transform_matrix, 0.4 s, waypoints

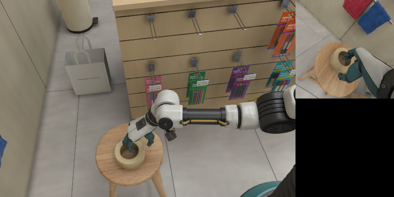R 593 -299 469, 0 0 -100, 97 26 0, 48, tips 15 15 124, 24 78 125, 6 79 125, -10 40 66, -21 39 60. Camera 517 177 1324, 5 -63 -77, -100 -1 -5
matrix: -0.260 0.966 0.004 0.593 0.966 0.260 -0.002 -0.299 -0.003 0.004 -1.000 0.469; gripper: 0.048; thumb: 0.015 0.015 0.124; index: 0.024 0.078 0.125; middle: 0.006 0.079 0.125; ring: -0.010 0.040 0.066; little: -0.021 0.039 0.060

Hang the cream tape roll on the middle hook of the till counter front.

matrix: -0.260 0.966 0.002 0.592 0.966 0.260 -0.001 -0.299 -0.001 0.002 -1.000 0.455; index: 0.024 0.079 0.125
